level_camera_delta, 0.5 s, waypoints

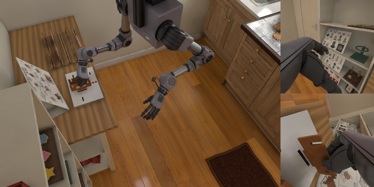R -444 1324 1044, -50 82 -27, 46 -1 -89, 2, tips 15 39 123, 21 57 125, 5 56 125, -12 43 56, -28 40 50. L 14 1181 737, -67 72 -15, 6 25 97, 96, tips 15 12 123, 26 -105 124, 5 -106 125, -16 -106 122, -40 -102 103. Base. Camera 1425, -1 81 58, 100 1 0

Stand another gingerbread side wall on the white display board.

R500511500500500500498t501512496i500494498m500492496r500499501l500500500 L500500500 B500500500
